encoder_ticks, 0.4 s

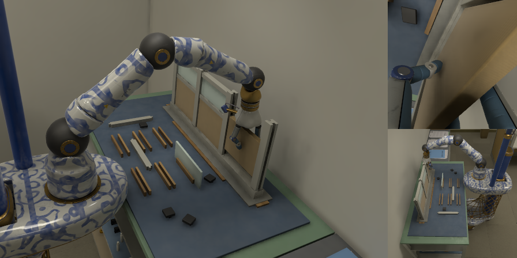R joints 5 40 -1 74 2 60 -7, 638 -52 158, 10 1 -99, 99 0 10, 8, tips 0 -25 145, 5 2 145, -5 2 145. Torso joints 584. Base. Camera -46 -853 818, 43 74 -51, 89 -46 9
2104,2505,2036,2892,2069,2729,1970,8,0,-25,145,5,2,145,-5,2,145,584,0,0,2048

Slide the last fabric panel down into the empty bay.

2105,2525,2037,2918,2070,2681,1968,32,0,6,129,-29,-17,110,29,-17,110,584,0,0,2048
